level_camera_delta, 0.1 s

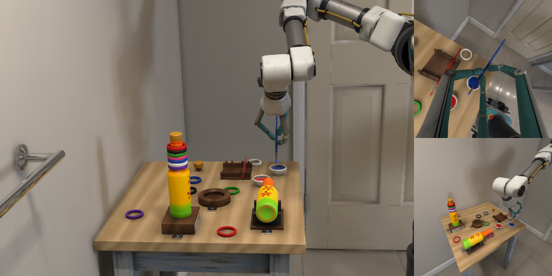R 182 528 1653, 7 81 58, 99 0 -12, 15, tips 0 -6 199, 16 9 199, -15 9 200. Camera 636, -1 30 95, 100 5 0

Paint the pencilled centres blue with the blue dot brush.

R478484424500500500485t500509496i500494499m501493499
